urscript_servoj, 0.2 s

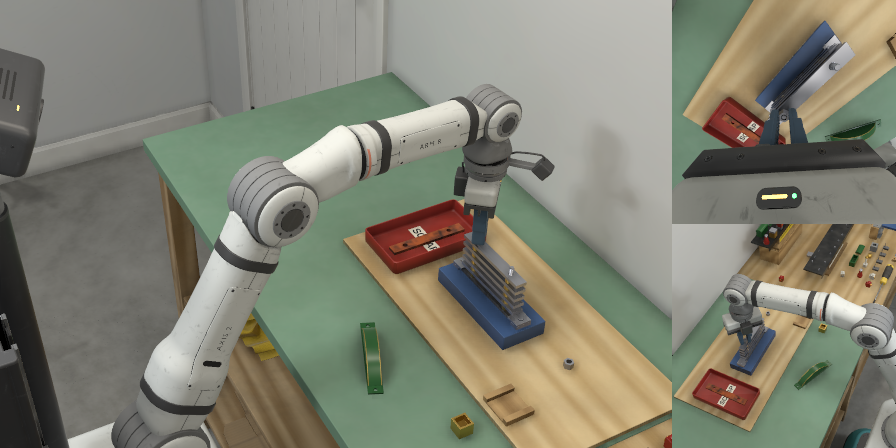R joints -6 25 70 0 85 -133, 634 62 132, 0 0 -100, -66 -75 0, 13. Torso joints 294. Base. Camera -149 -980 1154, 36 70 -62, 89 -46 -1
servoj([-0.1077, 0.4421, 1.2150, -0.0014, 1.4842, -2.3138])
rq_move(224)
set_torso([0.294])
set_base([0.000, 0.000, 0.0000])

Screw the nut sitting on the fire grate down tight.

servoj([-0.1081, 0.4430, 1.2142, -0.0015, 1.4845, -2.1852])
rq_move(255)
set_base([0.000, 0.000, -0.0003])
